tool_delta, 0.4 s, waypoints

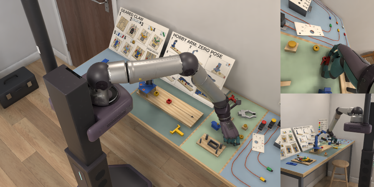R 427 1252 864, 0 100 0, 44 0 -90, 22, tips 16 21 106, 17 73 107, 6 44 67, -10 41 60, -21 40 54. Base. Camera 1248, -2 72 70, 100 3 0

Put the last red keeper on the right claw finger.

R500500478500500500485t500502500i500497499m500500500r500500500l501500500
